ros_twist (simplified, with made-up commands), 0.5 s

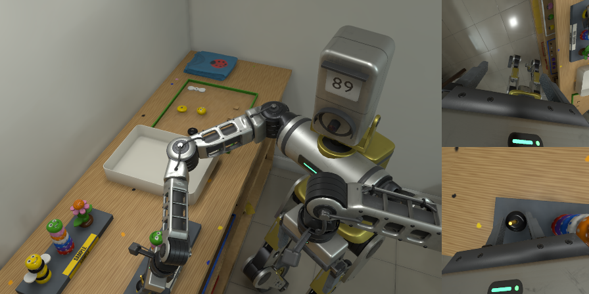R 588 -143 63, 38 -32 -87, -64 -77 0, 43. L 358 186 400, 0 0 -100, 0 -100 0, 110. Base. Camera 720 382 1069, -44 -58 -69, -80 61 1

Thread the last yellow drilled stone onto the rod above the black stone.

right_twist: {linear: {x: 0.000, y: 0.000, z: 0.015}, angular: {x: 0.00, y: 0.00, z: 0.00}}
right_gripper: {position: 0.058}
left_twist: {linear: {x: 0.000, y: 0.000, z: 0.000}, angular: {x: 0.00, y: 0.00, z: 0.00}}
left_gripper: {position: 0.110}
cmd_vel: {linear: {x: 0.000, y: 0.000}, angular: {z: 0.000}}
